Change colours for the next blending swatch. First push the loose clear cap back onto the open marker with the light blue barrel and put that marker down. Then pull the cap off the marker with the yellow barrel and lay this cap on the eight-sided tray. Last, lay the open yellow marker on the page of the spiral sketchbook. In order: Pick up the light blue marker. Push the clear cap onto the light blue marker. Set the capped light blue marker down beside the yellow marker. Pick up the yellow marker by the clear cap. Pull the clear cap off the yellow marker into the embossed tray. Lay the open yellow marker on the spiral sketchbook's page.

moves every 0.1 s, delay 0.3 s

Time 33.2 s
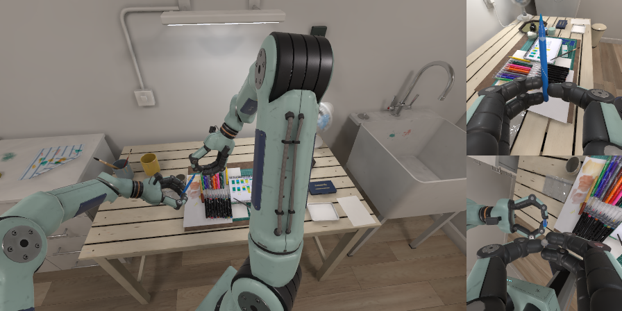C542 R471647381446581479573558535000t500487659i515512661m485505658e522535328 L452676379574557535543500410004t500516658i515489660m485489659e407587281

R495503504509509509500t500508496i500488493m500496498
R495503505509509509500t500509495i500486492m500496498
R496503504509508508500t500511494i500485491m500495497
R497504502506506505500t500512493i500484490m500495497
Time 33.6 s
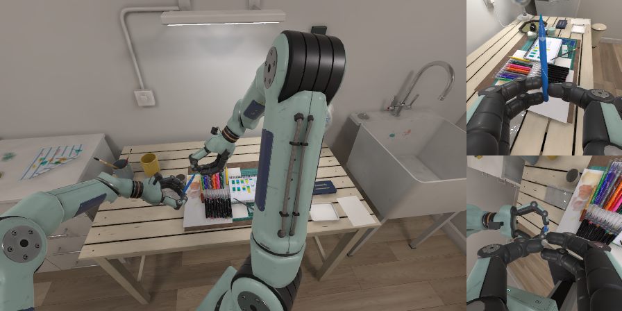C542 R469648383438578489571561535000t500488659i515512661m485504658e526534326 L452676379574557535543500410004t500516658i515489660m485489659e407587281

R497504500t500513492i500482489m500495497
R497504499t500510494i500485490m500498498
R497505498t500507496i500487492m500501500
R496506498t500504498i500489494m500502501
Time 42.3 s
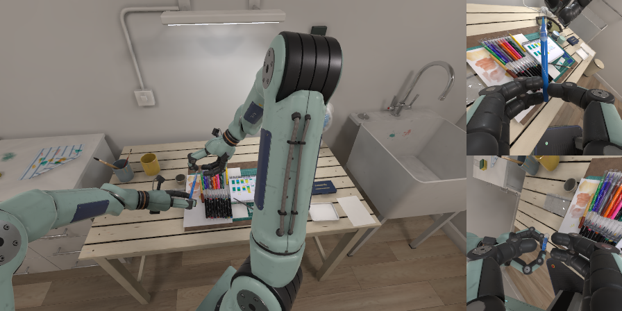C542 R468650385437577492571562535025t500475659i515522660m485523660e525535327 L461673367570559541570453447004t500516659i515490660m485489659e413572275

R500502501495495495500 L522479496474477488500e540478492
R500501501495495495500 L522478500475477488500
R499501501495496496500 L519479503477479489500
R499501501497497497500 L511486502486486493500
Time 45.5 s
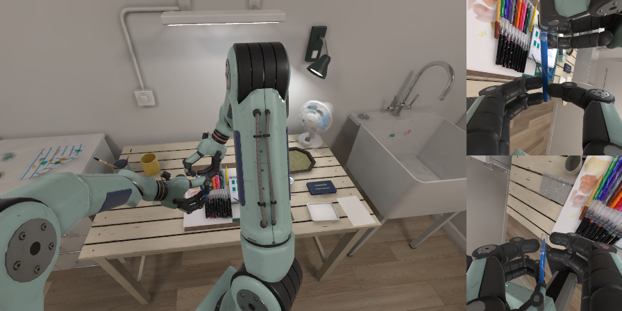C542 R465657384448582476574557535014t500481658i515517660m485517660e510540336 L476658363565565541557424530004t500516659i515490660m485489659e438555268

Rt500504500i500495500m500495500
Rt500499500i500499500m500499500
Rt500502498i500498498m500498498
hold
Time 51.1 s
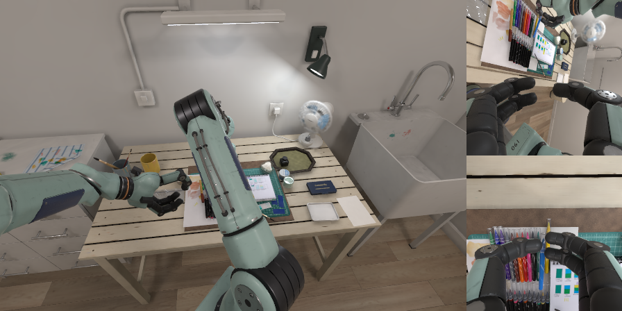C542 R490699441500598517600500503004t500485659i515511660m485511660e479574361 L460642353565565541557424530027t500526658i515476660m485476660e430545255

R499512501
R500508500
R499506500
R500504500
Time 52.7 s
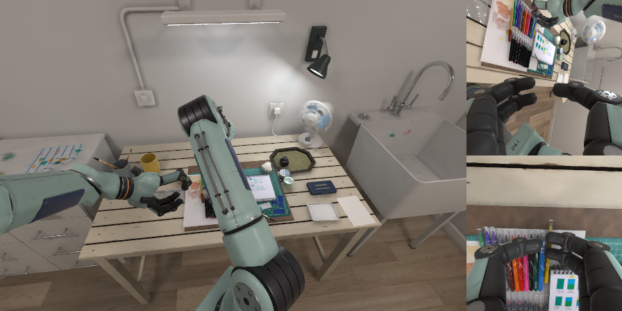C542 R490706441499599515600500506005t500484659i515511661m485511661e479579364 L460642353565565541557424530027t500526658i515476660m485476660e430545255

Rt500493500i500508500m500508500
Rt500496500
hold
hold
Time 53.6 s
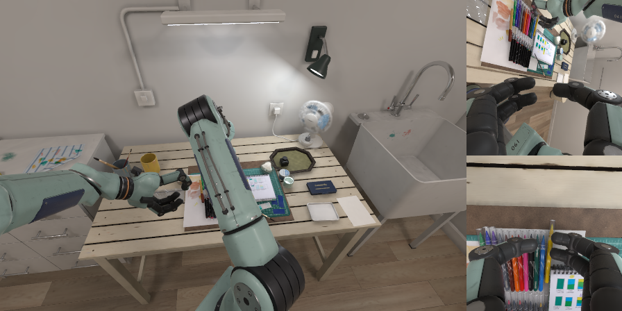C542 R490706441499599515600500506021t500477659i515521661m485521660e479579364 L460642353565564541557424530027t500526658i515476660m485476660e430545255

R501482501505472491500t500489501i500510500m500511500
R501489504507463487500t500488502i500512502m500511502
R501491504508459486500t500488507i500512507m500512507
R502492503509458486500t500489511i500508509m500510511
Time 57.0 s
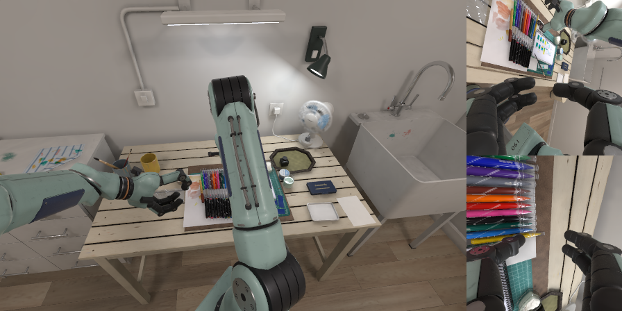C542 R493698446498588547496453588072t500452676i515547678m485547678e499564361 L460642353565564541557424530027t500526658i515476660m485476660e430545255

R500501506t500499501
R499501512
R499501515
R499501515t500498500
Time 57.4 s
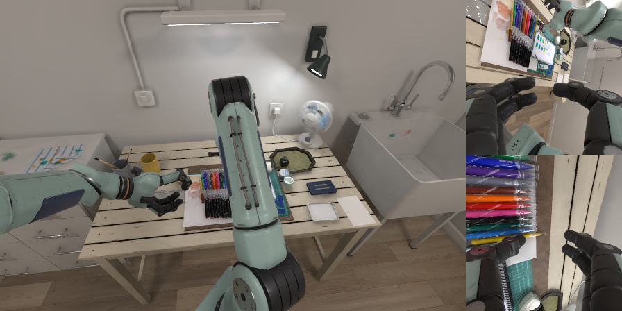C542 R493698446498588547496453588072t500453676i515547678m485547678e499564361 L460642353565564541557424530027t500526658i515476660m485476660e430545255

R499501516
R499500515t500498500
R499499510
R500496504
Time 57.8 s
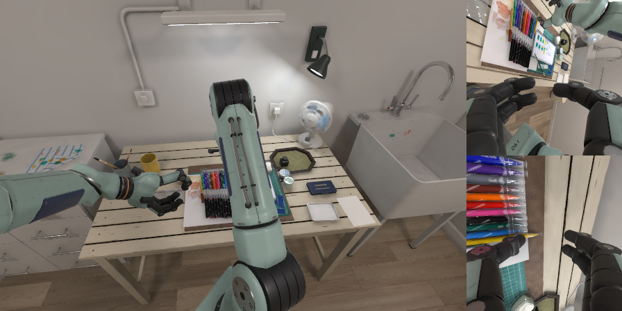C542 R493698452498588547496453588072t500453677i515547678m485547678e499567363 L460642353565564541557424530027t500526658i515476660m485476660e430545255

R500491501
R500488500
R500491500t500501500
hold
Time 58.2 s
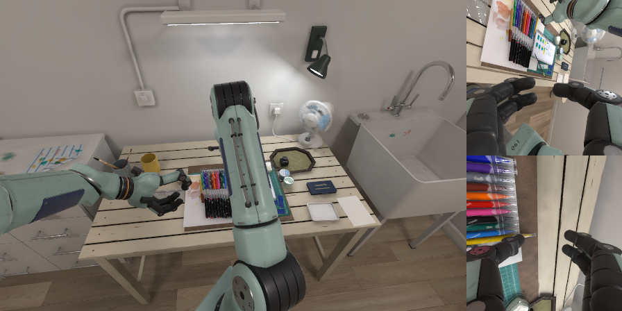C542 R492697455498588547496453588073t500451677i515547678m485547678e499569364 L460642353565565541557424530027t500526658i515476660m485476660e430545254

hold
hold
R500500500496514503500t500503495i500496496m500496495
R499501500492529507500t500507490i500493490m500492489
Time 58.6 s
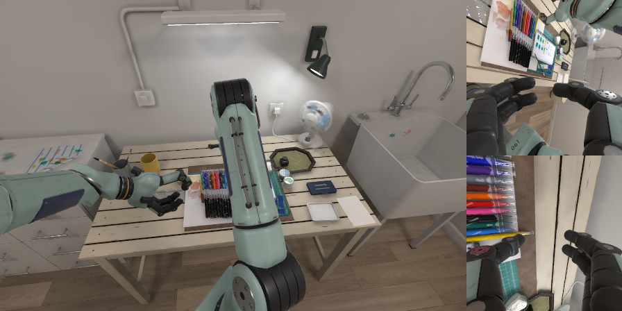C542 R492694455498588547496453588073t500452677i515547678m485547678e500567363 L460642353565564541557424530027t500526658i515476660m485476660e430545255

R498504501490538509500t500510485i500490486m500490485
R499508502489542510500t500510486i500490486m500490487
R500511502488544510500t500509491i500490491m500490492
R500512502488544510500i500490496m500490497
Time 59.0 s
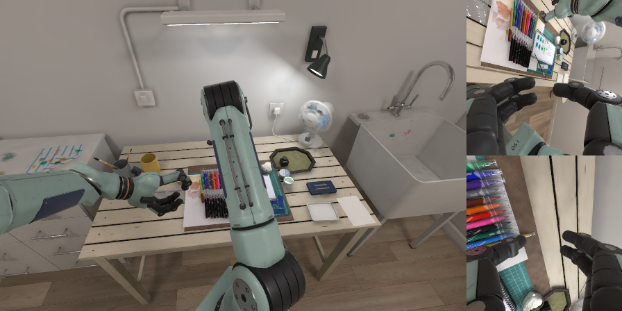C542 R492695455503591540522460589061t500457670i515541672m485540671e494568363 L460642353565565541557424530027t500526658i515476660m485476660e430545255

R500512502488544510500i500491499m500494499
R501512502488544510500t500503500m500495500
R501512502488544510500t500505500i500496499m500496500
R501511501489541509500t500507500
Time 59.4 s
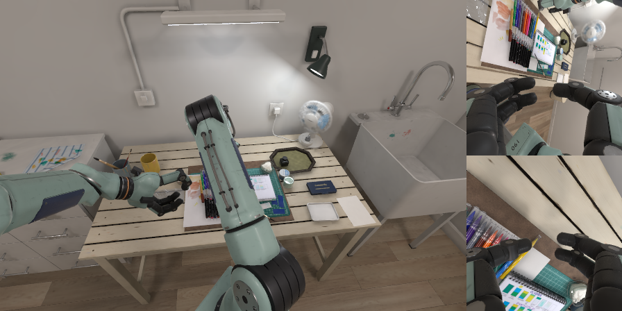C542 R492699455508598520577481561038t500468659i515529661m485528660e483580366 L460642353565565541557424530027t500526658i515476660m485476660e430545254

R501507500493526506500t500503499m500500499
R501503500t500503499i500497499m500498499
R499500500500501501500t500501500i500499500m500499500
Rt500500501m500499500
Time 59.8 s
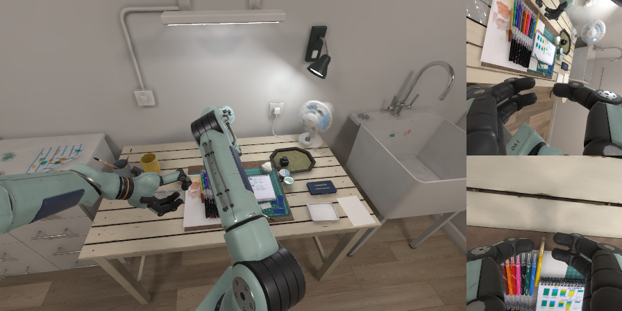C542 R493704455502600501600498508028t500473659i515524660m485524660e484596373 L460642353565565541557424530027t500526658i515476660m485476660e430545254

Rt500503499i500497499m500496499
R501502496t500501500i500500501m500499500
R500507490500500500500m500500501
R499511487500501500500i500502501m500502501
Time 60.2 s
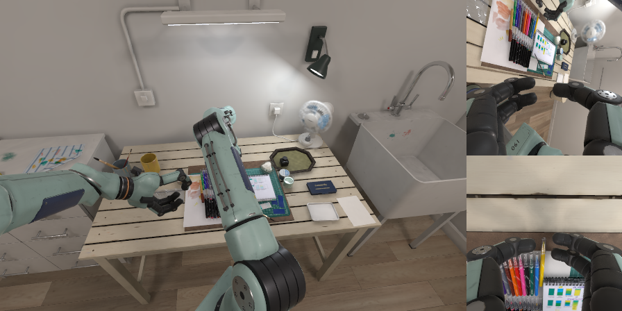C542 R492704455500600500600500505026t500474658i515523660m485523660e486598375 L460642353565564541557424530027t500526658i515476660m485476660e430545254

R499512490
R500510495
R500509498499500500500
R500506499
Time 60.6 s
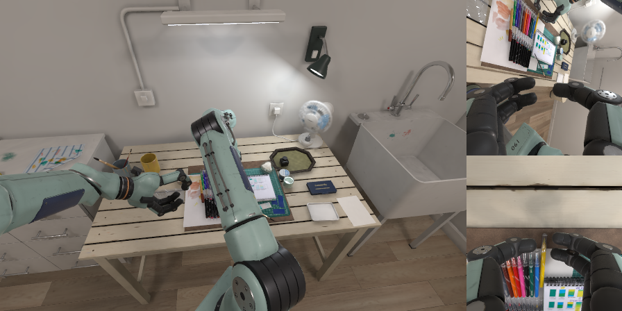C542 R492708452500600500600500504025t500476658i515522660m485523660e484597374 L460642353565564541557424530027t500526658i515476660m485476660e430545255

R500503500
hold
hold
hold
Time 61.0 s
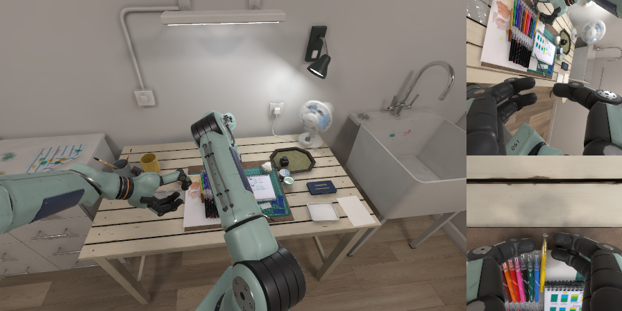C542 R492711451500600499600500504025t500475658i515523660m485523660e484598374 L460642353565565541557424530027t500526658i515476660m485476660e430545254

R500501500
hold
hold
hold
Rt500504500i500496499m500497500
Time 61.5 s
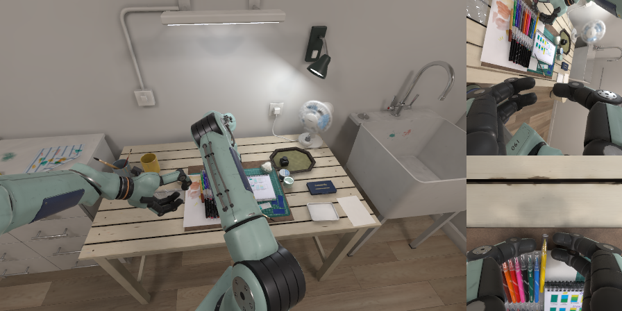C542 R492711451500600499600500504025t500475658i515523660m485523660e484599374 L460642353565564541557424530027t500526658i515476660m485476660e430545255

Rt500505500i500495499m500495500
Rt500505500i500495500
Rt500504500i500495500m500495500
Ri500496500m500495500
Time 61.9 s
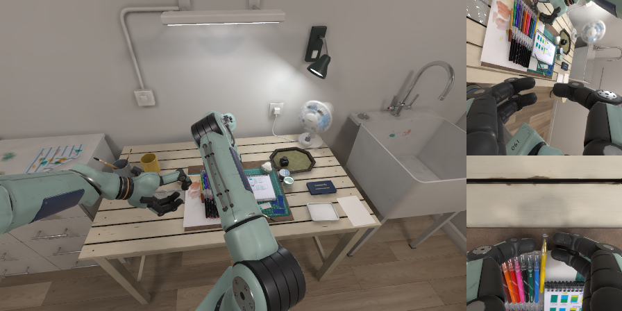C542 R492711451500600499600500504024t500476658i515523660m485523660e484599374 L460642353565564541557424530027t500526658i515476660m485476660e430545255

Rt500503500i500495500
Rt500503500i500495500m500495500
Rt500503500i500495500m500495500
Rt500504500i500495500
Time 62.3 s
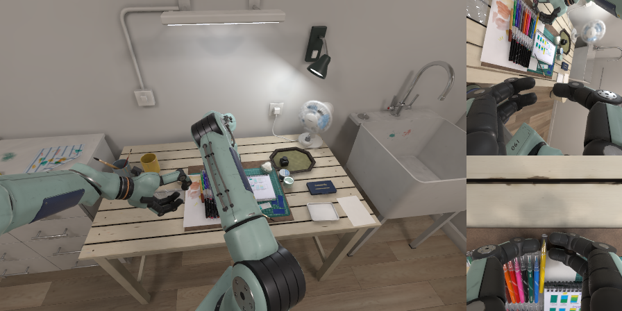C542 R492711451500600499600500504013t500482658i515517660m485518660e484599374 L460642353565565541557424530027t500526658i515476660m485476660e430545255

Rt500499500i500499500m500500501
Rt500502498i500498499m500498499
Rt500505497i500496498m500496498
Rt500507496i500494497m500494497
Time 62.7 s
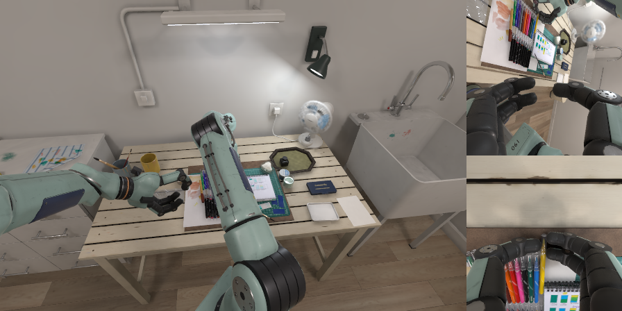C542 R492711451500600499600500504007t500484659i515512660m485514660e484599374 L460642353565565541557424530027t500526658i515476660m485476660e430545255

Rt500506497
hold
hold
R500492500 L495505503500500499500
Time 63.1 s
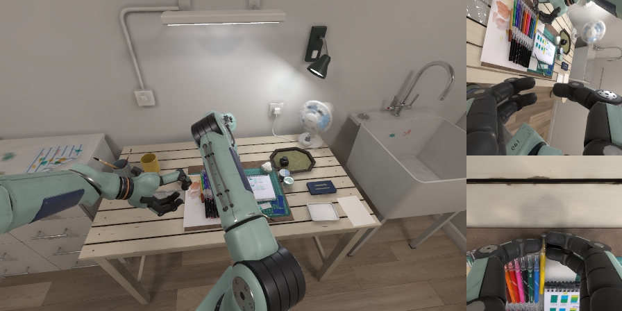C542 R492711451500600499600500504005t500485658i515511660m485513660e484599374 L460642353565565541557424530027t500526658i515476660m485476660e430545255

R500482499 L490511506500501498500
R498468498500499501500 L485516508500502497500
R495459493500499502500 L483519509500502497500
R485461478499496506500 L482520511500502497500
R473470462497493511500 L481521512501503497500
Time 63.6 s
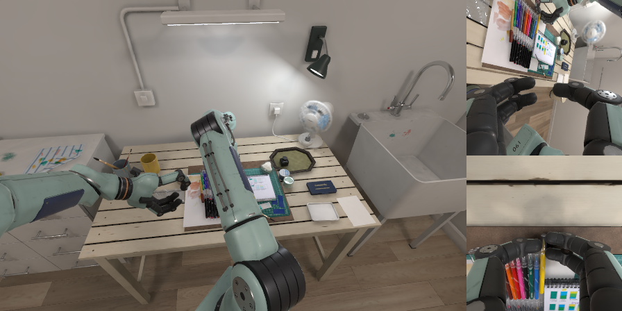C542 R492708451500600499600500504005t500485658i515511660m485513660e484596373 L458644354566564540557423529027t500526658i515476660m485476660e428547257

R467477453496491513500 L481523512501503496500
R465479451496491514500 L484524513500502496500
R465481451496490515500 L492523513500502497500e492526519
R466481452496490515500 L499520512
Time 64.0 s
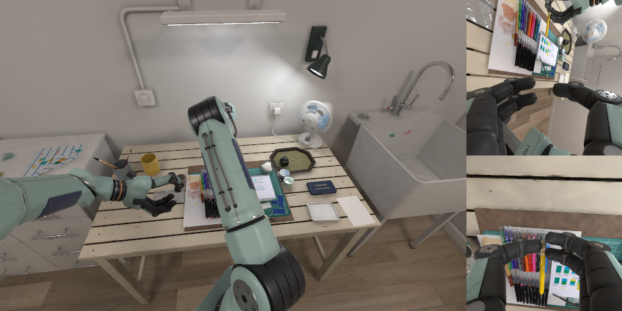C542 R486693443491600499599509509005t500485658i515511660m485513660e485579367 L451652359570561538555421527027t500526658i515476660m485476660e421556265

R465481452495490514500 L506517510
R465481452495491514500 L509514508501500499500
R466482453496491514500 L511511507
R468483456496491514500 L510509505
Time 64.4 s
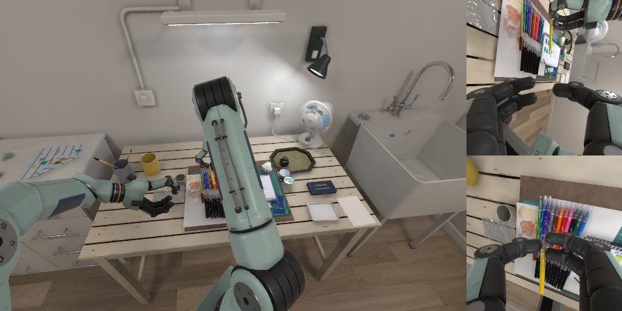C542 R471685422472596492593529522005t500485658i515511660m485513660e491563358 L447662364574558535552419525027t500526658i515476660m485476660e417567273

R473486463496492512500 L510506504
R479489471497494509500 L508506504
R484492479498496507500 L507506504
R488494484498497505500 L506505503
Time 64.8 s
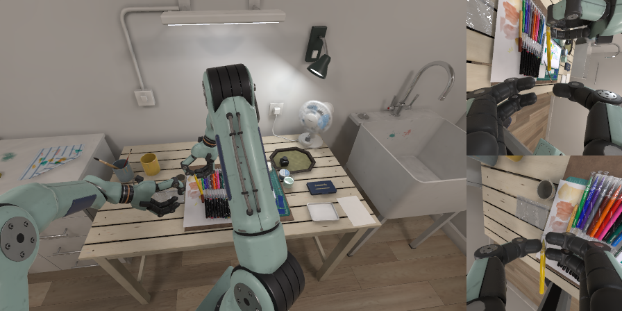C542 R456677403456588483582547532005t500485658i515511660m485513660e498554352 L451667367574557535551418525027t500526658i515476660m485476660e418571276

R494497491
R498499497499499501500
hold
R500500500
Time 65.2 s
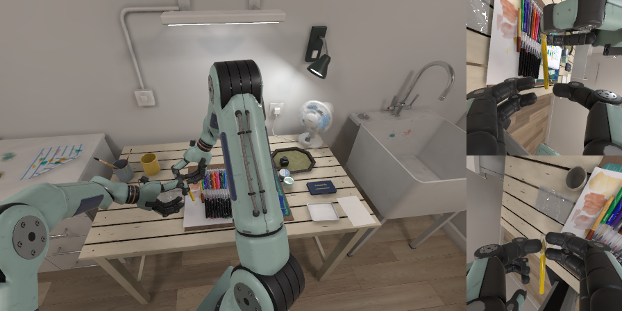C542 R449673393448583478575556535005t500485658i515511660m485513660e501551350 L454669369574557535551418525027t500526658i515476660m485476660e419573278

hold
hold
hold
hold
hold
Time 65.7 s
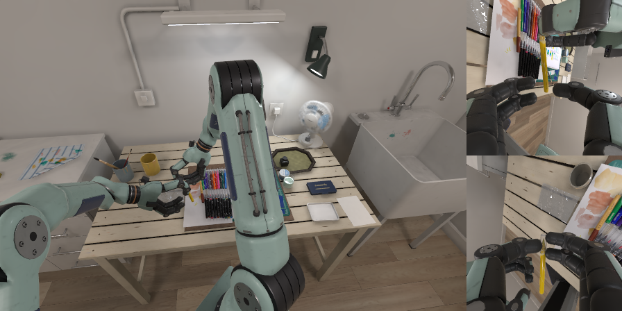C542 R448673392448582477574557536005t500485658i515511660m485513660e501551350 L455669369574557536551418525027t500526658i515476660m485476660e420573278

L506503503500498500500
L510507505500497500500
L512509506500498501500
L509507505500498501500
L507505504
L506504503
hold
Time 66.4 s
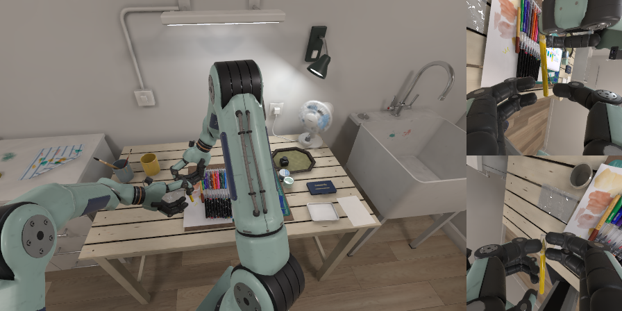C542 R448673392448582477574557536005t500485658i515511660m485513660e501551350 L458672370573557537551418526027t500526658i515476660m485476660e421574279

hold
hold
Lt500498501i500502500m500501501
Lt500495501i500505500m500504501
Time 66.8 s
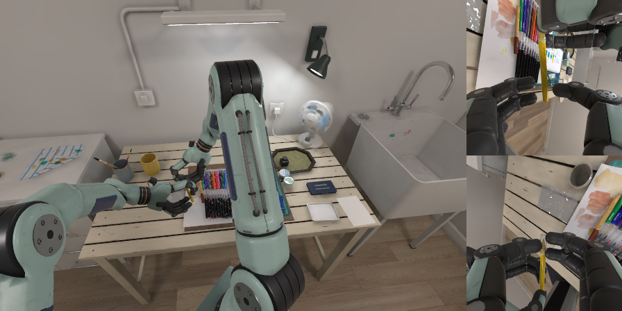C542 R448673392448582477574557536005t500485658i515511660m485513660e501551350 L460674372572558538551418527027t500526658i515476660m485476660e423575280

Lm500505500
Lt500496500i500505500m500505500
Lt500497500i500505500m500505500
Lt500497500i500505500m500505500
Lt500497500i500505500m500505500
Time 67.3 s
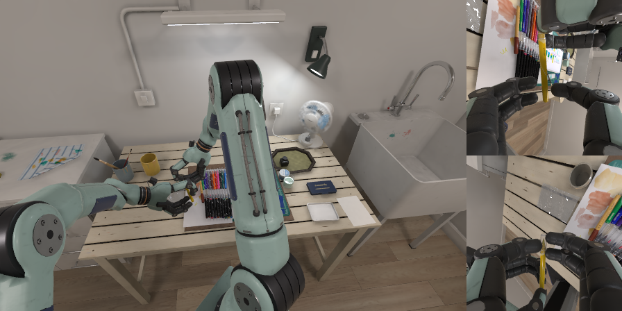C542 R448673392448582477574557536005t500485658i515511660m485513660e501551350 L460673372572558538551418527021t500522659i515479660m485479660e423575280

Lt500496500i500505500m500505500
Lt500496500i500505500m500505500
Lt500496500i500506500m500505500
Lt500500499i500501499m500501499
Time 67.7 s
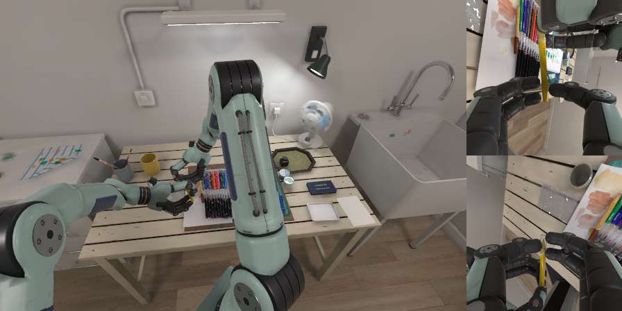C542 R448673392448582477574557536005t500485658i515511660m485513660e501551350 L460673372572558538551418527012t500519659i515485660m485484660e423575280

Lt500494495i500505496m500505496
Lt500488492i500509494m500509494
Lt500484490i500513492m500512493
hold
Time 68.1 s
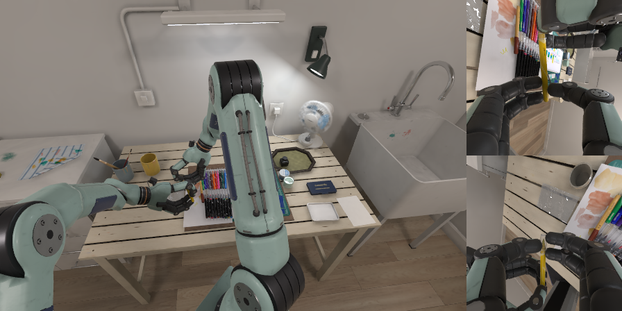C542 R448673392448582477574557536004t500485658i515511660m485513660e501551350 L460673372572558538551418527007t500517660i515488661m485488661e423575280

Li500513493m500512494
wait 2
Rt500510495i500492496m500492496
Rt500515491i500488493m500488494
R499500501 L501500499
R499500502t500515491i500487493m500488494 L501500498
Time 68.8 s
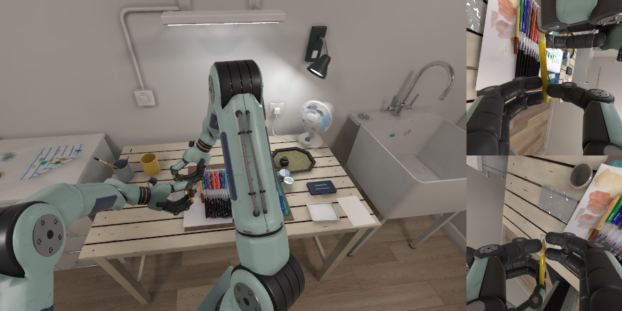C542 R448673392448582477574557536004t500485658i515511660m485512660e501551350 L460674372572558538551418527004t500515658i515489660m485489659e423575280

R498500504 L502500496
R497499505 L504500494
R497499506 L504500493
R497500506 L503499494
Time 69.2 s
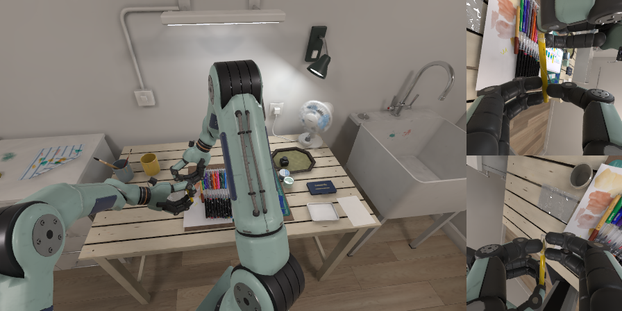C542 R448673392448582476574557536003t500486658i515511660m485512659e501552350 L460673372572558538551418527004t500515658i515489660m485489659e423575280

R496500508 L504500492
R495500508 L505500491
R495499509 L505500491
R496500508 L505499492
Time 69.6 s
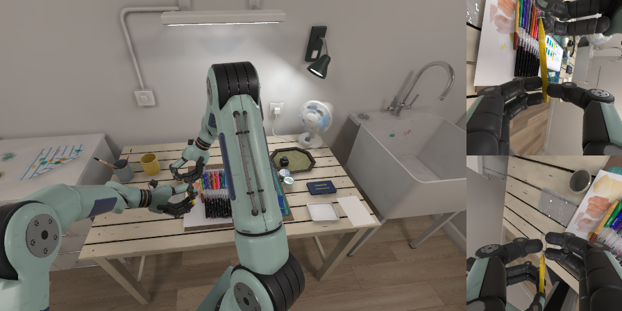C542 R447673395448582477574557536003t500486658i515511660m485512660e500553351 L462674369572558538551418527004t500515658i515489660m485489659e423573279

R497500505 L503500495
hold
hold
hold
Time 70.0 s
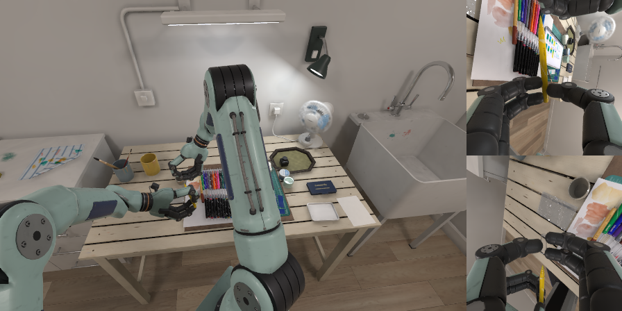C542 R445673399448582476574557536003t500486658i515511660m485512660e498555352 L464674365572558538551418527004t500515658i515489660m485489659e423570277

R518499508503507497500t500513492i500488493m500489494
R537499515506514494500t500511493i500490494m500491495
R551498520509518492500t500510494i500491495m500492496
R556499522510520491500t500509495i500492496
R558500524510522490500t500508495m500493497
